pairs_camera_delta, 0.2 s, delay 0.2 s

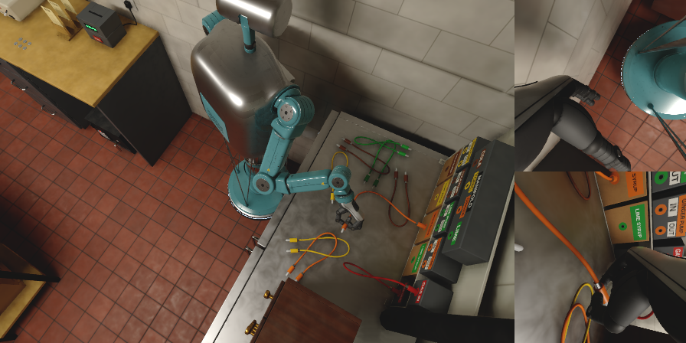R 326 209 1151, -26 75 61, 86 46 -20, 3, tips 18 34 106, 18 60 107, 6 45 63. L -55 -287 1886, -56 69 45, -47 18 -86, 96, tips 15 12 123, 21 -106 124, 4 -106 125. Base. Camera 2282, -5 -39 -92

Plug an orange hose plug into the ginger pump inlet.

R: position x=+21 y=-11 z=-41 rotation rx=+2.6 ry=-9.5 rz=-13.0 grip=-3 thumb thumb_x=+1 thumb_y=+5 thumb_z=-2 index index_x=+1 index_y=-6 index_z=-3 middle middle_x=+0 middle_y=+0 middle_z=+0 | L: position x=+0 y=+0 z=+0 middle middle_x=+0 middle_y=+0 middle_z=+0
